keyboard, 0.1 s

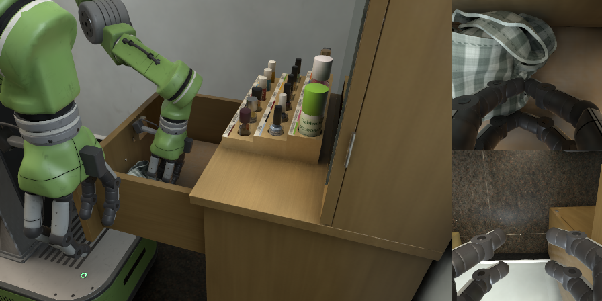R -183 352 323, 0 100 0, 30 0 95, 37, tips 19 -27 147, 18 27 147, -18 26 147, -18 -27 146. L -140 546 654, -20 98 0, 30 6 95, 0, tips 18 4 147, 18 -9 147, -18 -9 147, -18 -2 143. Base. Camera 564, 1 57 82, 100 -1 0

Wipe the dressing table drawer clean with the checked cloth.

L> a6 f1 s19 k2
